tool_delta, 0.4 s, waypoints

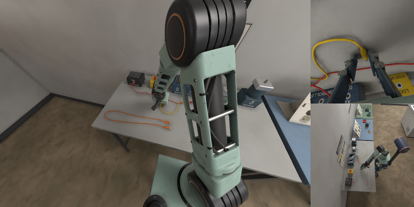R 48 618 481, 10 92 39, -97 0 26, 31. Base. Camera 643, 0 79 61, 100 0 0

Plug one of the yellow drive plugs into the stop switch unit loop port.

R502504499499507500500 B500500500
